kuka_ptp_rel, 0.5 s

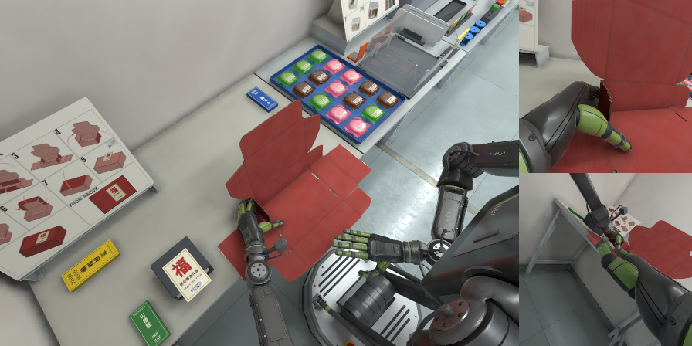R joints 28 21 -118 114 -54 -71 91, 190 85 753, 39 35 -85, 63 57 53, 41, tips 73 92 59, 26 144 97, 4 154 102, -18 145 97, -40 123 85. L joints 3 50 -32 93 131 -10 -35, 472 212 797, 25 -77 -59, -96 -12 -25, 96, tips 30 17 121, 21 -100 126, 4 -107 125, -12 -107 122, -28 -105 102. Torso joints 435. Base. Camera 249 422 1597, 37 -31 -87, -64 -77 0

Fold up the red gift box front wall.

R: PTP_REL {A1 -8.77, A2 -8.96, A3 -0.20, A4 -29.22, A5 -19.10, A6 2.09, A7 21.11}
L: PTP_REL {A1 0.04, A2 -0.23, A3 -0.02, A4 -0.21, A5 -0.04, A6 -0.06, A7 -0.15}
L: SET_thumb({thumb_x 3.4, thumb_y -3.6, thumb_z 2.2})
L: SET_index({index_x -0.3, index_y -0.2, index_z -0.2})
